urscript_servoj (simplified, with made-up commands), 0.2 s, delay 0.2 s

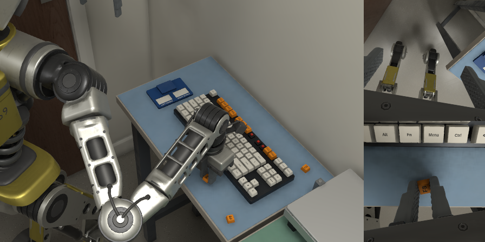R joints -56 41 66 129 -110 105 6, 152 -487 28, 0 0 -100, -25 -97 0, 17. L joints 102 13 -82 92 102 -101 80, 403 -3 206, 0 0 -100, 0 -100 0, 110. Torso joints 389. Base. Camera -493 -780 1025, 58 33 -75, 50 -87 0
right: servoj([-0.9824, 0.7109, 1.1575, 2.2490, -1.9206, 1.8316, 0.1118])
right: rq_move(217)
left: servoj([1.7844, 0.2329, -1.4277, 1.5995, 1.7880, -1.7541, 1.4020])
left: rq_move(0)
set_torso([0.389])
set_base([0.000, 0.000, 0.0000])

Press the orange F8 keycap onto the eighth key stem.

right: servoj([-0.8684, 0.9242, 1.2003, 2.1613, -1.7976, 1.9663, 0.7961])
right: rq_move(240)
left: servoj([1.7864, 0.2320, -1.4263, 1.5967, 1.7899, -1.7563, 1.4007])
set_torso([0.388])
set_base([0.000, 0.000, 0.0001])
